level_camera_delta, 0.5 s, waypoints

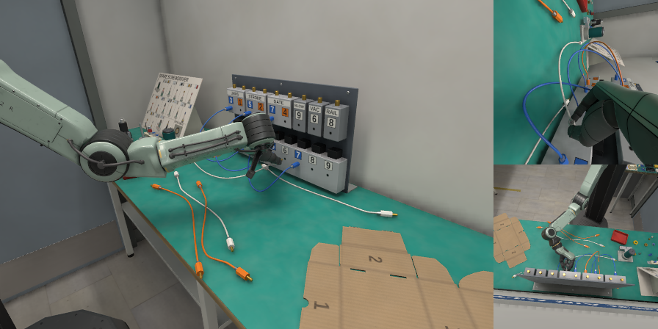R 68 374 855, 60 65 47, -61 -1 79, 1, tips 18 42 148, 22 69 150, 8 54 76, -13 51 67. Base. Camera 1194, -2 41 91, 100 5 0

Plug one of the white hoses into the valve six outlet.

R506500503499502500499t502510497i501491497m500500501r500500501 B500500500
